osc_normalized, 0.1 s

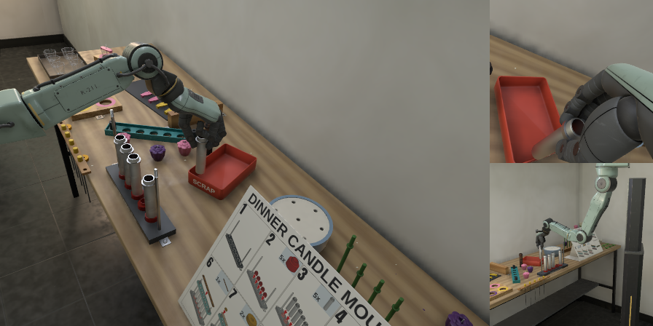R 649 -279 164, 3 -3 -100, 69 -73 4, 18, tips 20 37 148, 31 74 149, 9 74 150, -13 52 67. Base. Camera 41 -715 689, 71 35 -61, 52 -85 11

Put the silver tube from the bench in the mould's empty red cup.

[-0.074, 0.027, -0.007, 0.000, 0.000, 0.079, 0.95, 0.000, 0.000, 0.000, 0.000, 0.000, 0.000, 0.000, 0.000, 0.000, 0.000, 0.000, 0.000, 0.000, 0.000, 0.000]
